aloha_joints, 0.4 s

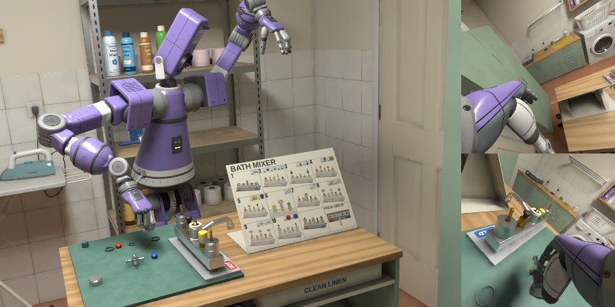R joints -15 87 -7 122 33 -39 61, 363 -361 83, 1 1 -100, 100 -2 1, 8, tips 17 30 106, 18 62 108, 6 44 64, -10 41 57. L joints 16 133 35 95 126 -83 28, 348 279 616, 0 0 -100, -100 0 0, 96, tips 15 12 123, 21 -106 124, 4 -106 125, -13 -107 122. Torso joints 526. Base. Camera 1736 -1105 704, -75 62 -24, 65 76 -7
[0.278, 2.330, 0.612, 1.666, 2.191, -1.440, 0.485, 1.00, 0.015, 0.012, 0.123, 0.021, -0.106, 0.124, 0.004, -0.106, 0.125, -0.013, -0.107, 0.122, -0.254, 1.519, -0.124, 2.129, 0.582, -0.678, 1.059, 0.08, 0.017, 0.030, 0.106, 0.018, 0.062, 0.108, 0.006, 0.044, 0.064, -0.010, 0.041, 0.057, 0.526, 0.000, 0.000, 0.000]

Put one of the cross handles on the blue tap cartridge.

[0.270, 2.330, 0.610, 1.669, 2.190, -1.435, 0.487, 1.00, 0.015, 0.012, 0.123, 0.021, -0.106, 0.124, 0.004, -0.106, 0.125, -0.013, -0.107, 0.122, -0.054, 1.902, -0.359, 2.226, 0.615, -0.530, 1.364, 0.00, 0.017, 0.034, 0.104, 0.019, 0.055, 0.105, 0.006, 0.045, 0.063, -0.010, 0.042, 0.056, 0.528, 0.000, 0.000, 0.000]
